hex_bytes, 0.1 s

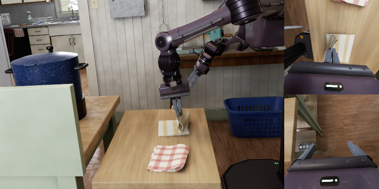R 226 430 1570, -56 83 6, 11 0 99, 110. L 111 424 1115, 14 99 6, -98 13 14, 3. Camera 1224, -2 29 96, 100 8 0

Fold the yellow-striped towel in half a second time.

8008008008008008000007FE7AA7E67E47D5809FFB
